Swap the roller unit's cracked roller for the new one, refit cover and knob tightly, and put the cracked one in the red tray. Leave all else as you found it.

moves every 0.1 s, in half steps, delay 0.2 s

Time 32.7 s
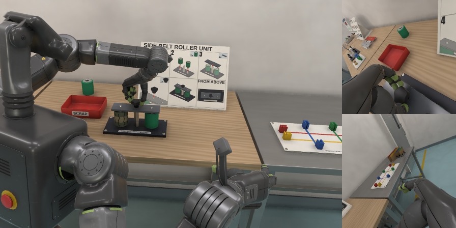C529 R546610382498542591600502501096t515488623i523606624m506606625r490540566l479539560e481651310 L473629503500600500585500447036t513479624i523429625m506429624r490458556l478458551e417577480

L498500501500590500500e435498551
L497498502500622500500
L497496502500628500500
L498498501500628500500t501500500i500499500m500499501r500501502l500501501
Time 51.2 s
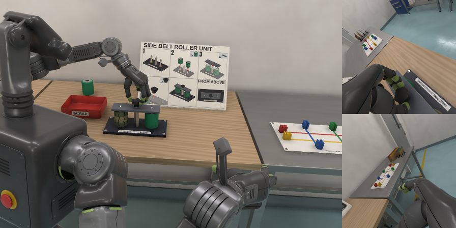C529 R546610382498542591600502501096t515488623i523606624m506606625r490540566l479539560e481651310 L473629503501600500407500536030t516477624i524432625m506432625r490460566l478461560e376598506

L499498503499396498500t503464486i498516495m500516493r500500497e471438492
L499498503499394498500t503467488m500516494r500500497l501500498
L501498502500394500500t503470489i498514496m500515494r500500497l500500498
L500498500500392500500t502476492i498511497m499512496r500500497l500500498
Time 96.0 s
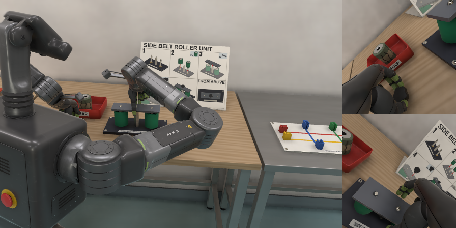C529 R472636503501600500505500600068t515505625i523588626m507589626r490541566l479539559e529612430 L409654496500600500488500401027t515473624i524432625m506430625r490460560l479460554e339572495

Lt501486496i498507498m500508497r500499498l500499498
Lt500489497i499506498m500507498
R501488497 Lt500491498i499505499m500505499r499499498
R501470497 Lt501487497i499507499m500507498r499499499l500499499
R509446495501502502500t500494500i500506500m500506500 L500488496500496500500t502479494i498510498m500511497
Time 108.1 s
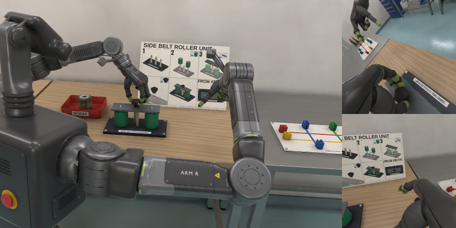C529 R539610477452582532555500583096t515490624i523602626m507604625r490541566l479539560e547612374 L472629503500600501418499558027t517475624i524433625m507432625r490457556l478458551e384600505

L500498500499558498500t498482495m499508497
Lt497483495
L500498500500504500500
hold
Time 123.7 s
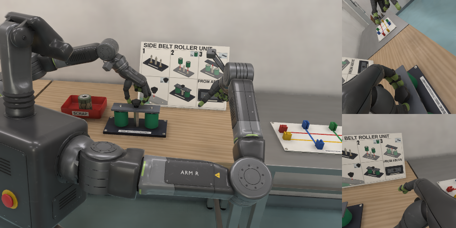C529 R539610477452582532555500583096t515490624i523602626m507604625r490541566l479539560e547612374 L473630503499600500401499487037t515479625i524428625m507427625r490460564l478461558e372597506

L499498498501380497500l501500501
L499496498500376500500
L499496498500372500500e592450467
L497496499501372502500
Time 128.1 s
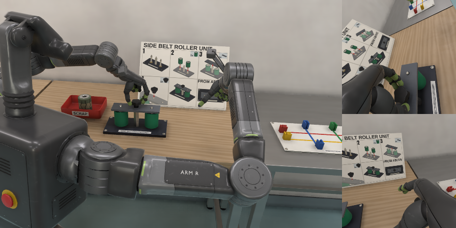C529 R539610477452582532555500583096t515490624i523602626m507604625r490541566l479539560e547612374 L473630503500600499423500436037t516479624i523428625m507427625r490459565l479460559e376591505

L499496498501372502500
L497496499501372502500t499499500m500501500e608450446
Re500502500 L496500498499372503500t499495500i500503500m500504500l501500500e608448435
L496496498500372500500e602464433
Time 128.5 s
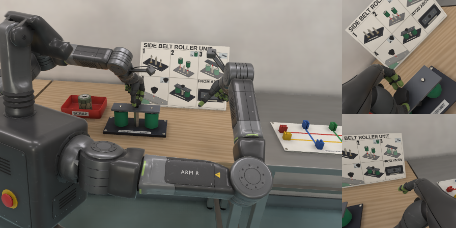C529 R539610477452582532555500583096t515490624i523602626m507604625r490541566l479539560e547611374 L473630503500600500494500400037t515479624i523428625m507427625r490459565l478461560e394583498

L496496498500406500500t501500500i500503500m500504500
Lt501500500i500500501m500500501
L496498498499520503500t502487497i500504499m499506498l500500499e489492502
L496498498500578500500t503471491i499512497m499513495r500500497l500500498e445466517
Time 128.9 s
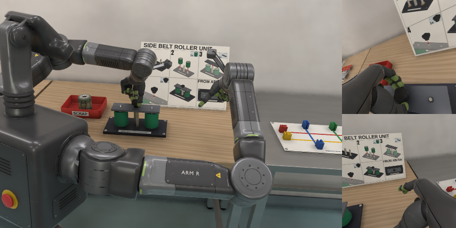C529 R539610477452582532555500583096t515490624i523602626m507604625r490541566l479539560e547612374 L473630503500600500553500415033t515478624i523431625m507430625r490459565l479461560e407579489

L496496498500614500500t504460483i498518494m499520491l501500497
L495496499500626500500t503463485m499518493r500500497
L496498500500628500500m499519493r500500497l501499497
L496498500500630500500t501467487i498515495m500517493
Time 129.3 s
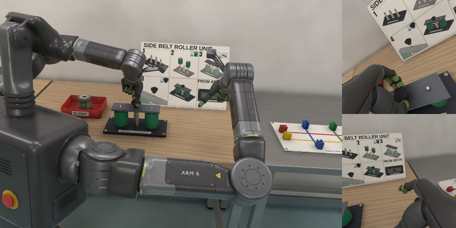C529 R539610477452582532555500583096t515490624i523602626m507604625r490541566l479539560e547612374 L473630503500600500496500400027t517474624i524433625m506431625r490459563l479461557e394575495

L496498500500628500500t500471490i498513497m501514495r500500497l500500498e403544540
L497498502500624500500t498477493i499509498m501511496r500499497l500500498
L497498502499616498500t497482495i499507498m500508497l500500498
L497498502499612498500t497487497i500505499m500506498r500499497l500499498
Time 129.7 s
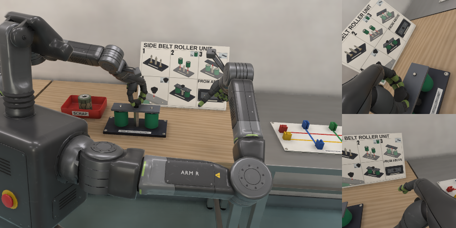C529 R539610477452582532555500583096t515490624i523602626m507604625r490541566l479539560e547612374 L473630503499600500425499434027t517474624i523433625m506432625r490459559l479460554e376582502

L497498502499610498500t496491498i500502500m500504499l500499498
L498498504499608498500t497489497i499503499m500506498r500499498e506550510
L499498503499606498500t497485496i499505499m500508498l500499499
L499498503499608498500t498484495i499506498m500508497r499499499
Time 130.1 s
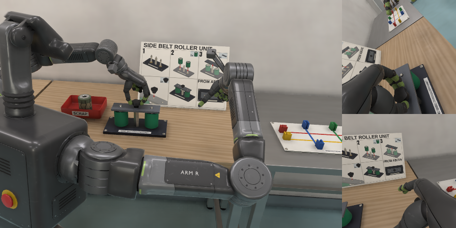C529 R539610477452582532555500583096t515490624i523602626m507604625r490541566l479539560e547612374 L473630502499600500400499499029t516475624i524432625m507431625r490458557l478459551e372593506

L499498503499616498500t498479494i499508498m499510497e577538493
L499498503499622498500
L501498502499628498500t498478493i499509498m499511496r500499500
L500498500499602498500t498478493
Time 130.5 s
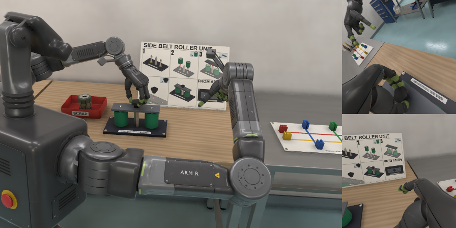C529 R539610477452582532555500583096t515490624i523602626m507604625r490541566l479539560e547612374 L472630503499600500424499565028t516474624i524432625m506431625r490458556l478459551e384600505

L502498499499558498500
Lt497479494
hold
Lt496480494i498508498m500510497
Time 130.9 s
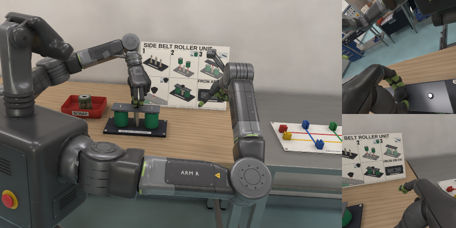C529 R539610478452582532555500583096t515490624i523602626m507604625r490541566l479539560e547612374 L472630503500600500461500592028t517474624i524432625m506431625r490457556l478459551e397600500

L497498499t496481494
hold
hold
hold
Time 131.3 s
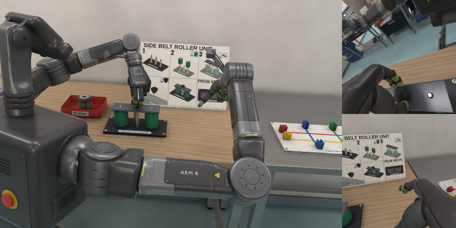C529 R539610477452582532555500583096t515490624i523602626m507604625r490541566l479539560e547612374 L472630503500600500461500592028t515474624i524432625m506431625r490457556l478459551e397600500

L502498499500498500500t498485496i499506498m500508497
L504498500500488500500t499494499i500502500m500503499
L504498500500450500500t500501500i500499500m500499500
L503498501499410498500t500501500
L500498500499386498500t499501500i500498500m500498500e388496531
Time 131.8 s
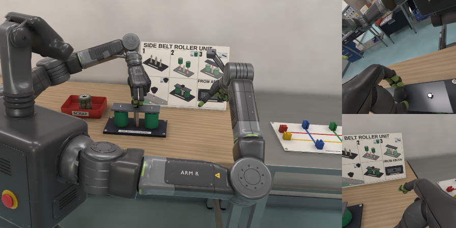C529 R539610477452582532555500583096t515490624i523602626m507604625r490541566l479539560e547612374 L472630503499600500457499590029t516475624i524432625m507430625r490457556l478459551e395600501

L496498498501380497500t500501500i500498500m500497500
L498496497501382497500t501502500i500498500e412452509
L498496497501388497500
L499496498499394498500e463428490
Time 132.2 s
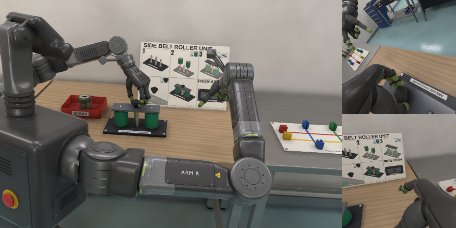C529 R539610478452582532555500583096t515490624i523602626m507604625r490541566l479539560e547612374 L473630503499600501408499540034t515478624i524429625m506428625r490457556l478459551e376597506

L499498498499396498500
L497496499499394498500
L498498497501392497500t500499500
L499496498501390497500r500501502l500501501
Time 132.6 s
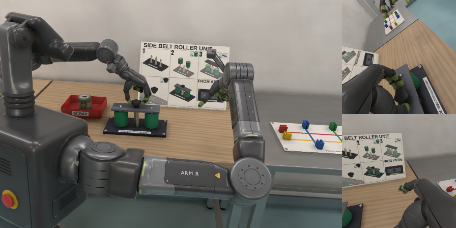C529 R539610477452582532555500583096t515490624i523602626m507604625r490541566l479539560e547612374 L473630503499600500404499472037t515479624i524428625m506427625r490457556l478459551e372584504

L499498498502386499500t499500500r500502503l500500503e577446465
L500496500500380500500t500501500r500501503l500501503
L497496499500378500500e604460451
L497498499500376500500t500496500i500503500m500504500r500501507l501502506
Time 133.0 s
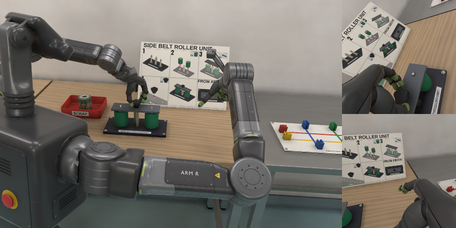C529 R539610477452582531555500583096t515490624i523602626m507604625r490541566l479539560e547612374 L473630503500600500446500416036t515479624i524428625m506427625r490458558l478459553e383574498

L497498499500376500500t500494500i500505500m500505500
L498498497500386500500m500505500e599532466
L496498498498420501500t501498500i499500500m500501500
L496500498499470503500t502482495i499506498m500508497r500500499l500500499
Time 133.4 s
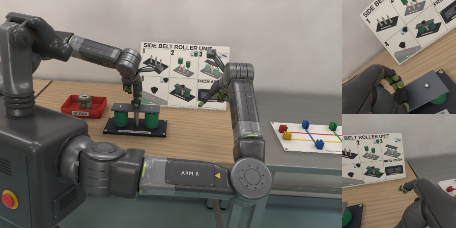C529 R539610477452582532555500583096t515490624i523602626m507604625r490541566l479539560e547612374 L473630503501600500521500402032t514478625i524432625m506431626r490460565l479461559e402573490

L496500498498536501500t504468488i498514495m499515493r500500497l501500497e476510519
L496500498498586501500t505462484i498517494m499519492
L496498500498614501500r500500497l501499497
L496498500500622500500t503463484i498518494m500520492r500500497l501499497
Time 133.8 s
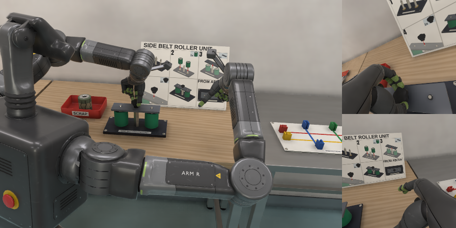C529 R539610477452582532555500583096t515490624i523602626m507604625r490541566l479539560e547612374 L473630503500600500530500404027t515474624i524433624m506431625r490459564l479461557e400576492

L496498500500622500500t502464485
L498498501500622500500t501466486i498516495m499517493r500500497l500500498
L498500501500622500500t500471490i498513497m499514495l500500498
L498500501499618498500t499477493i498509498m499511496r500499497l500500498e432552527
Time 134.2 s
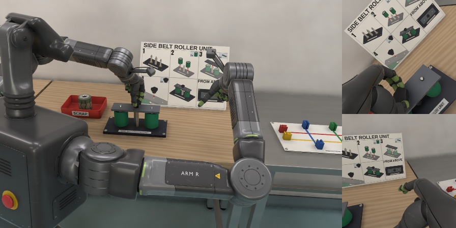C529 R539610477452582532555500583096t515490624i523602626m507604625r490541566l479539560e547612374 L473630503499600500454499411026t517474624i524434624m507432625r490460560l479460554e382581501

L497500502499616498500t498481494i499507498m500509497l500499498
L498500504499612498500t498483495i499507498m500508497
L498500504499608498500t499471490i498513497m500514495r500499499
L499500503499606498500t501460483i497518494m500519492l500499500
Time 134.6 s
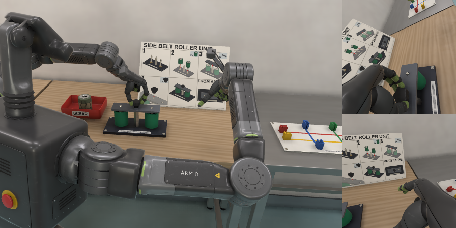C529 R539610477452582532555500583096t515490624i523602626m507604625r490541566l479539560e547612374 L473630502499600500406499467027t517475624i524434625m506432625r490459557l479460552e372591505

L499500503499604498500r499499499
L499500503499598498500t501458481i497519493m499520491r499499499
L499500503497594499500
L499500503498590501500t498459482i498520493l500500499
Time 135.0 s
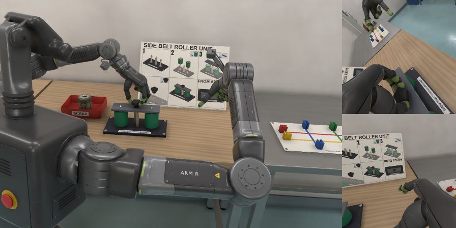C529 R539610477452582532555500583096t515490624i523602626m507604625r490541566l479539560e547612374 L473630503499600501406499533026t518475624i523434625m507433625r490458557l478459551e377600506

L499500503500588500500
L500500500500588500500
L499500498499574498500t492460482m500518492
L497500499498546501500
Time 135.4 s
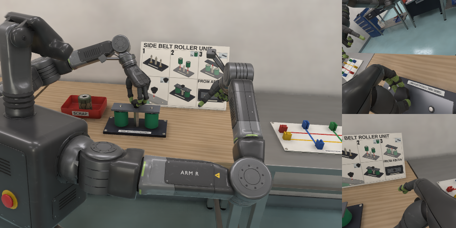C529 R539610477452582532555500583096t515490624i523602626m507604625r490541566l479539560e547612374 L473630503500600501438499578025t523473624i524433625m505434625r490457556l478458551e392603503

Lt488460481
Lt487461481i497522492
Lt486461481
L497498499500500500500
